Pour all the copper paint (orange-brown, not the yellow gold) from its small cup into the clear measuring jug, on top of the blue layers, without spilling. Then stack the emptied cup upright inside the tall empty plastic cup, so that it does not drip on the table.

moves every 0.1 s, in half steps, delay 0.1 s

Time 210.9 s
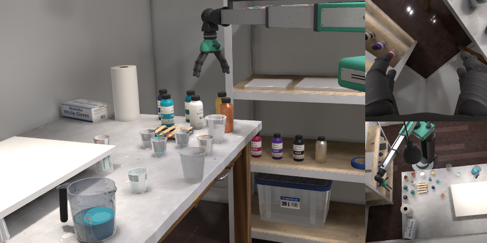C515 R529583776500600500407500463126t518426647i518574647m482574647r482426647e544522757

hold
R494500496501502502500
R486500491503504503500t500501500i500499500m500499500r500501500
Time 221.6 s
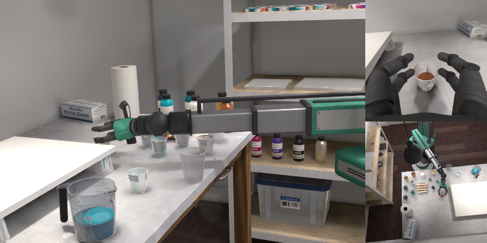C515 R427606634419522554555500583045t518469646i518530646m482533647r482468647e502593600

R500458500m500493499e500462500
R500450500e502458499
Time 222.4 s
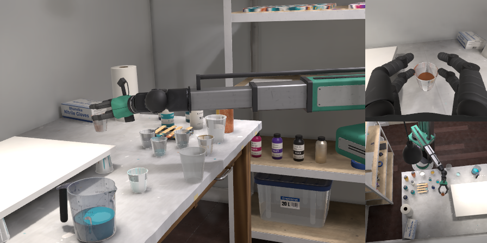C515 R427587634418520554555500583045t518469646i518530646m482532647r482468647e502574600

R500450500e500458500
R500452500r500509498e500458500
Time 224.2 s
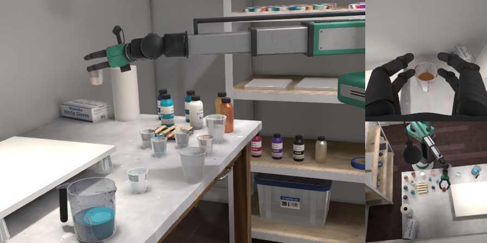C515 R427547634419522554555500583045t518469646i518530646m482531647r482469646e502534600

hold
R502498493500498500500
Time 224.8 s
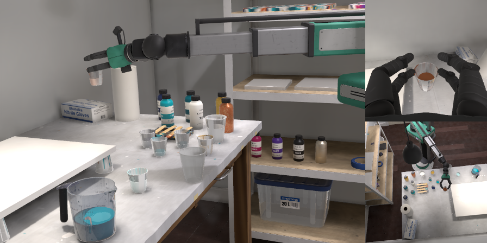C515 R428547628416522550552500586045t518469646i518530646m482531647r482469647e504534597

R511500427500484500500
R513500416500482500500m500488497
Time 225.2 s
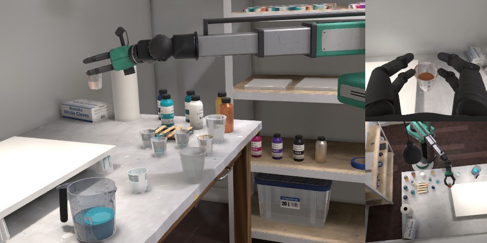C515 R430547612411522541542500591045t518469646i518530646m482531647r482469647e509534590

R515500404500480500500m500488497
R515500404500478500500
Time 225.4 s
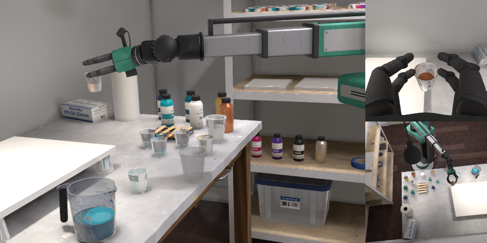C515 R432547598408522532533500594045t518469646i518530646m482531647r482469647e513534581

R515500404500478500500
R513500405500480500500m500487497
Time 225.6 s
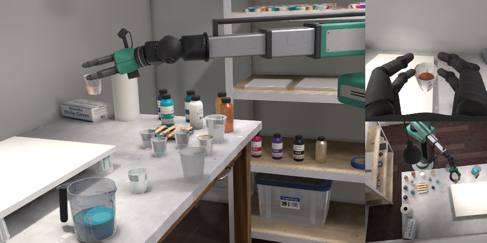C515 R433547590406522526527500596045t518469646i518530646m482531646r482469647e515534579

R513500405500480500500
R515500404500478500500r500514497
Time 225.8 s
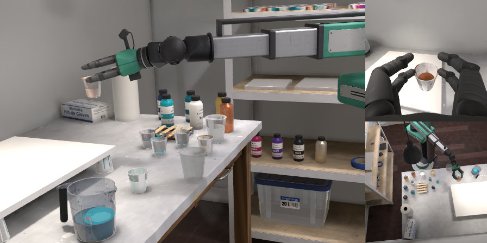C515 R434547579404522519520500598045t518469646i518530646m482531646r482469647e517534573

R515500404500478500500
R513500405500478500500
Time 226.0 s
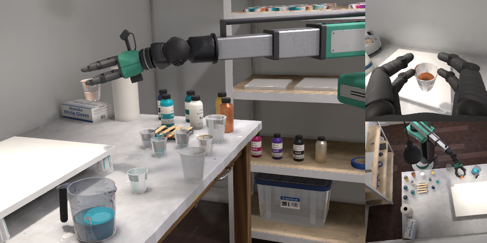C515 R436547565403522509509499600045t518469646i518530646m482531646r482469647e521534565

R513500405499478498500
R513500407499480498500
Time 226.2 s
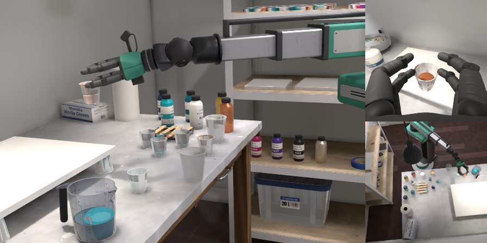C515 R438547554403522501501499600045t518469646i518530646m482531646r482469647e522534560

R513500405498480501500
R513502405500478500500
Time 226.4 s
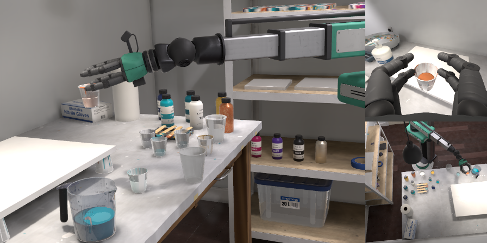C515 R439547546403522496496500600045t518469646i518530646m482531646r482469647e523533557

R515502404500478500500
R515500404500480500500
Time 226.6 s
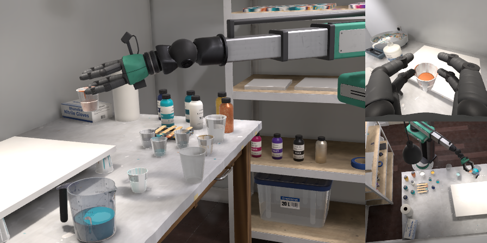C515 R440547535403523488487500599045t518469646i518530646m482531646r482469647e523533552

R512500403498480501500
R512500403498478501500m500486497r500515497
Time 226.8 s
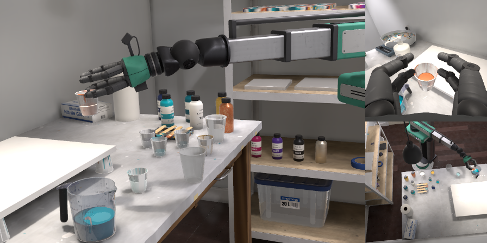C515 R442547524404523481480500598045t518469646i518530646m482531646r482469647e524533546

R513502407501478502500
R512502410501480502500
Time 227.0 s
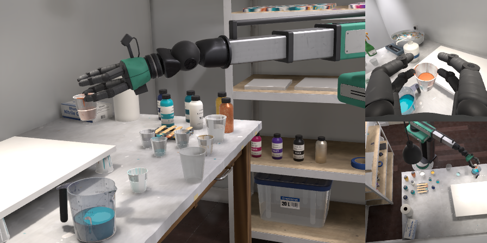C515 R443547513406522473472500596045t518469646i518530646m482531646r482469647e524533541

R511500417500482500500
R509498430499484498500
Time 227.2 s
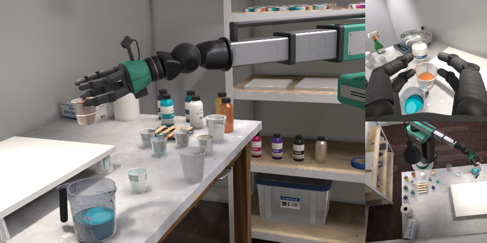C515 R445547501409522465464500593045t518469646i518530646m482531646r482469647e524534533

R509500445499488498500
R505500464500492500500
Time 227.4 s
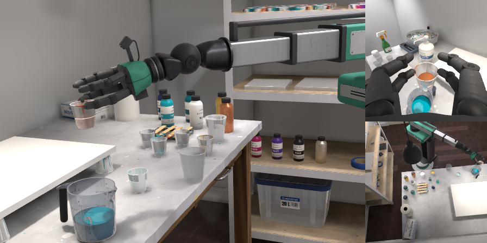C515 R446547496410522461460500592045t518469646i518530646m482531646r482469647e524534531

R504500477501494502500
R502500489
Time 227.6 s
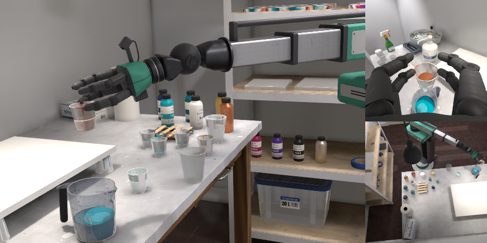C515 R446547492411522459458500591045t518469646i518530646m482531646r482469647e523533529

hold
Rr500515496
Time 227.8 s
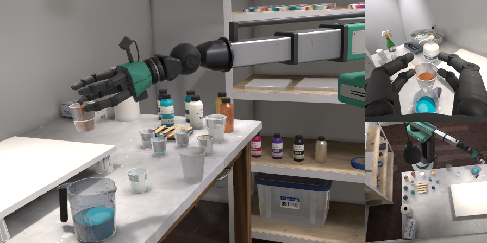C515 R447547491412522459457499590045t518469646i518530646m482531646r482469647e523534528

hold
Rm500485497
R500506500501498497500
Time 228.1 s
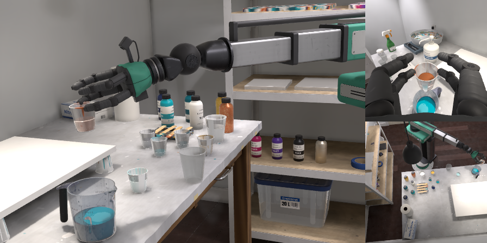C515 R447547491412522458457500590045t518469646i518530646m482531646r482469647e523534528

R500514500505498496500
R497526499512498493500
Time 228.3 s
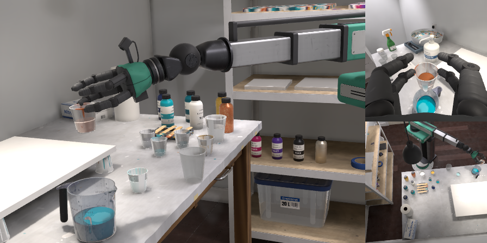C515 R447548492412524458457499590045t518469646i518530646m482531647r482469646e523534528

R497538499519496488500
R498548501525494486500
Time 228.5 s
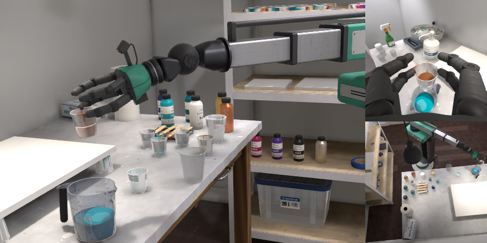C515 R446553491414531459455494589045t518469646i518530646m482531647r482469646e521534527

R500552500528494485500
R501552502530492484500
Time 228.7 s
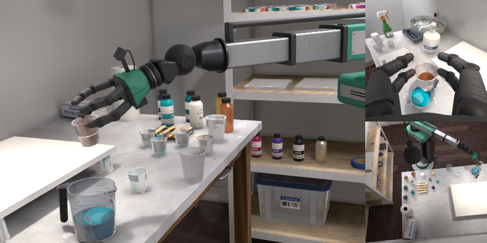C515 R446557492416538460453489588045t518469646i518530646m482531647r482469646e521534527

R500548506530488484500
R499546509531486486500m500484497
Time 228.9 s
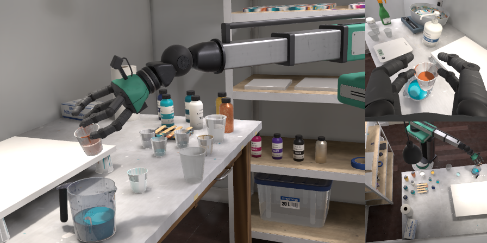C515 R446564492422549462448480583045t518469646i518530646m482531647r482469646e517534526

R500542506532486488500
R500538506532484488500
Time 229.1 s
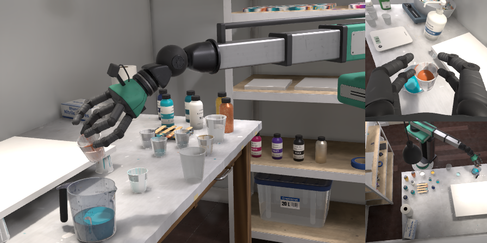C515 R446568493425555464444475579045t518469646i518530646m482531647r482469646e516534526

R498534507531482490500
R497530503528482494500
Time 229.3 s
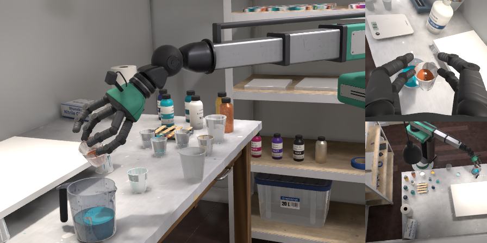C515 R447572494430563466437468571045t518469646i518530646m482531647r482469646e513534525

R497526499526480494500
R497518497525480497500
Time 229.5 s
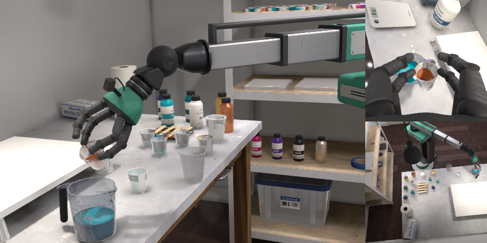C515 R446575494433567468432462563045t518469646i518530646m482531647r482469646e511534524

R496512495522480500500
R498512494520480503500
